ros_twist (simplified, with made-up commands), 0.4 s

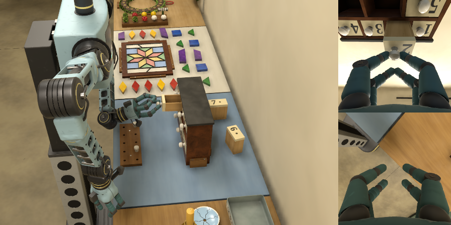R 85 -422 138, 7 7 -99, 72 -70 0, 30, tips 18 -23 131, 19 23 131, -19 23 131, -19 -23 131. L 276 31 212, 93 0 38, 0 100 0, 15, tips 18 15 131, 19 -16 131, -19 -6 128, -19 6 128. Base. Camera 202 -1245 1215, 8 76 -64, 99 -10 0

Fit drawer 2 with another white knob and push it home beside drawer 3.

right_twist: {linear: {x: 0.000, y: 0.000, z: 0.000}, angular: {x: 0.00, y: 0.00, z: 0.00}}
right_gripper: {position: 0.030}
right_thumb: {thumb_x: 0.000, thumb_y: 0.000, thumb_z: 0.000}
right_index: {index_x: 0.000, index_y: 0.000, index_z: 0.000}
right_middle: {middle_x: 0.000, middle_y: 0.000, middle_z: 0.000}
right_ring: {ring_x: 0.000, ring_y: 0.000, ring_z: 0.000}
left_twist: {linear: {x: 0.085, y: 0.000, z: -0.011}, angular: {x: 0.01, y: 0.06, z: 0.00}}
left_gripper: {position: 0.000}
left_thumb: {thumb_x: 0.001, thumb_y: 0.001, thumb_z: 0.003}
left_index: {index_x: 0.000, index_y: -0.004, index_z: 0.004}
left_middle: {middle_x: 0.000, middle_y: -0.003, middle_z: 0.003}
left_ring: {ring_x: 0.000, ring_y: 0.003, ring_z: 0.003}
cmd_vel: {linear: {x: 0.000, y: 0.000}, angular: {z: 0.000}}
